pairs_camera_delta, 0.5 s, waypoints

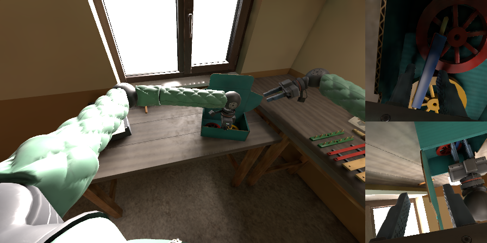R 466 -134 738, -81 35 47, -16 64 -75, 46. L 235 52 792, 0 74 68, 16 -67 73, 30. Base. Head 17 42. Camera 606, -1 -74 -68

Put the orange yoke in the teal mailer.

R: position x=+1 y=+0 z=+0 | L: position x=-34 y=-77 z=-62 rotation rx=+0.1 ry=-4.5 rz=-4.1 | base forward=+0 left=+0 turn_left=+0.1 | head pan=-0.1 tilt=+0.0
